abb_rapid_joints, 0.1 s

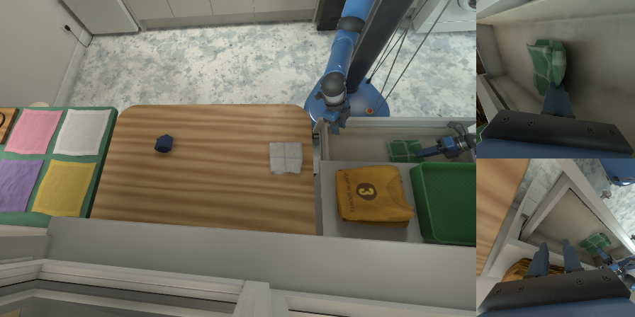R joints 18 2 103 24 -94 -63, 491 -252 200, 29 33 -90, -76 65 0, 29. L joints 9 25 33 46 -68 -37, 535 140 38, 9 -66 -74, 13 75 -65, 3. Torso joints 673. Base. Camera 904 -535 1028, -31 -14 -94, -7 99 -12
T_ROB_R: MoveAbsJ [17.7,1.8,103.5,24.0,-94.0,-63.3], vmax, fine, tool0;
T_ROB_R: g_MoveTo 29.2;
T_ROB_L: MoveAbsJ [9.4,25.4,33.0,46.2,-67.9,-36.8], vmax, fine, tool0;
T_ROB_L: g_MoveTo 3.0;
Set_torso [672.6];
Set_base [0.0,0.0,0.0];

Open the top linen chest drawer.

T_ROB_L: MoveAbsJ [10.3,27.3,28.6,47.0,-67.0,-39.3], vmax, fine, tool0;
T_ROB_L: g_MoveTo 4.5;
Set_base [-0.2,0.1,0.0];
